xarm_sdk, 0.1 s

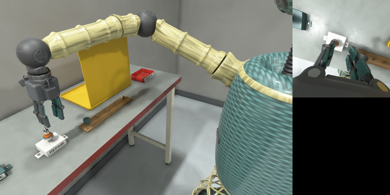R 789 116 122, 9 3 -100, -34 -94 -6, 42. Base. Camera 334 538 502, 21 -83 -52, -98 -22 -4
arm.set_servo_cartesian([789.2, 115.7, 122.2, -176.7, -4.2, -20.5])
arm.set_gripper_position(315)
base.move(0.0, 0.0, 0.0)

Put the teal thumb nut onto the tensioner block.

arm.set_servo_cartesian([765.4, 75.3, 113.6, -174.1, -6.3, -20.6])
